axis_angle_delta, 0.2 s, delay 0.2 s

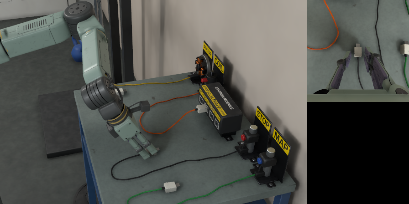R 758 -253 35, 48 13 -87, 25 -97 -1, 37. Camera 730 -1192 883, 4 80 -59, 100 -5 0

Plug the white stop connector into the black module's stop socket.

position: 0.0 0.0 -0.8; rotation: -0.98 0.16 0.10 0.2; gripper: 0.0
